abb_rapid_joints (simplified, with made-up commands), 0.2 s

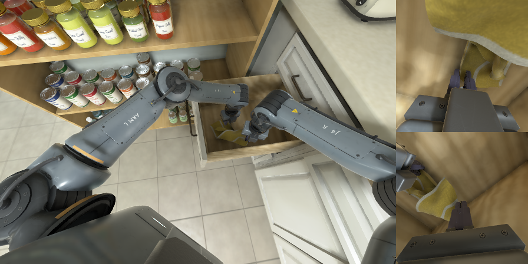R joints 100 11 -117 87 -70 9 -27, 510 -74 574, 2 -8 -100, 21 -98 8, 2. L joints 87 1 -126 53 -56 18 20, 592 59 466, 2 -4 -100, -77 64 -4, 14. Torso joints 317. Base. Head 31 69. Camera 208 29 1184, 31 19 -93, 52 -85 0
T_ROB_R: MoveAbsJ [100.2,11.4,-116.7,86.7,-69.8,8.9,-27.2], v10, fine, tool0;
T_ROB_R: g_MoveTo 1.9;
T_ROB_L: MoveAbsJ [86.6,0.7,-125.6,53.3,-55.6,17.7,19.5], v10, fine, tool0;
T_ROB_L: g_MoveTo 14.4;
Set_torso [317.1];
Set_base [0.0,0.0,0.0];
Set_head [31.4,68.8];

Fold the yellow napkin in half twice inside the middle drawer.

T_ROB_R: MoveAbsJ [100.2,11.3,-116.7,86.7,-70.0,9.3,-27.4], v10, fine, tool0;
T_ROB_R: g_MoveTo 0.4;
T_ROB_L: MoveAbsJ [86.7,1.5,-125.5,54.4,-55.7,17.2,19.6], v30, fine, tool0;
T_ROB_L: g_MoveTo 7.5;
